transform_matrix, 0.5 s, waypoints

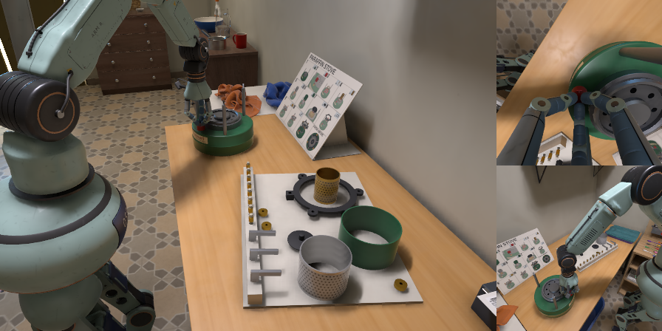R 354 420 119, 0 0 -100, 98 19 0, 7, tips 0 -12 146, 10 6 146, -10 6 146. Base. Camera 228 -729 644, 21 82 -53, 97 -26 -1
matrix: -0.191 0.982 0.001 0.354 0.982 0.191 -0.003 0.420 -0.003 0.001 -1.000 0.119; gripper: 0.007; thumb: 0.000 -0.012 0.146; index: 0.010 0.006 0.146; middle: -0.010 0.006 0.146
base: 0.000 0.000 0.000

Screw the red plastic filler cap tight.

matrix: -0.834 0.552 0.004 0.354 0.552 0.834 0.000 0.420 -0.003 0.002 -1.000 0.121; gripper: 0.008; thumb: 0.000 -0.012 0.147; middle: -0.011 0.006 0.147
